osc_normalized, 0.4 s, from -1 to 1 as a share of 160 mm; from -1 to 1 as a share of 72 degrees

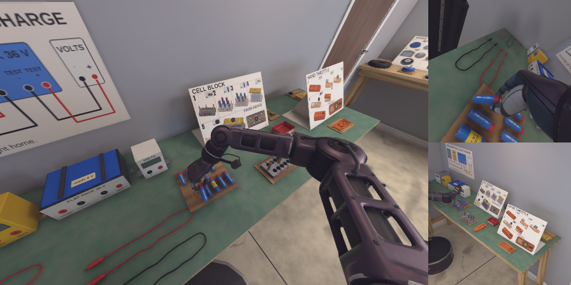R 365 101 77, -4 -2 -100, -64 77 0, 6, tips 13 26 104, 13 52 105, 6 37 57, -8 34 51, -18 34 46. Base. Camera 132 13 527, 70 12 -70, 17 -99 0

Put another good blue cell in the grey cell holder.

[0.267, -0.434, 0.267, 0.058, -0.071, -0.108, 1.00, 0.000, 0.000, 0.000, 0.000, 0.000, 0.000, 0.000, 0.001, -0.017, 0.000, 0.003, -0.014, -0.002, 0.006, -0.018, 0.000, 0.000, 0.000]
